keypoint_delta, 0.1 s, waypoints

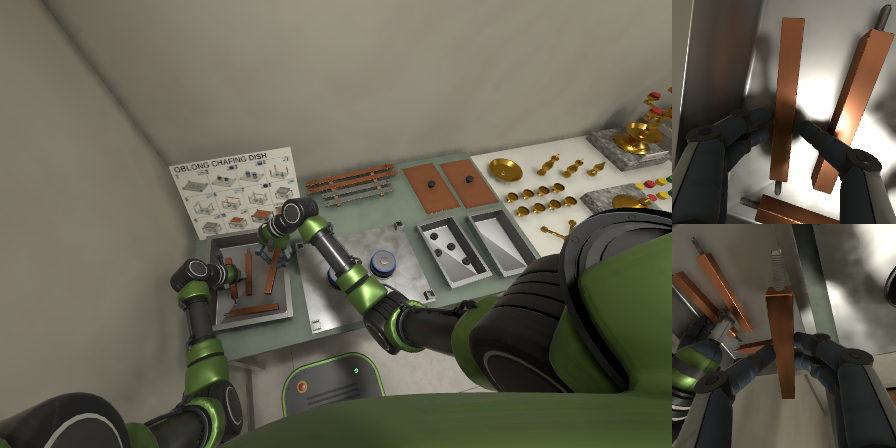R -193 769 344, -14 96 -23, 99 13 -8, 14, tips 0 -15 145, 12 16 146, -12 15 146. L -369 903 324, -19 96 18, 93 12 35, 29, tips 0 23 145, 12 -23 147, -12 -23 147. Base. Camera 930, 0 85 53, 100 0 0

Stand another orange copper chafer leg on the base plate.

R499499500516501500488497502t500522491i500480490m500479490 L500499500504501502495500498t500500500i500500500m500500500 B500500500
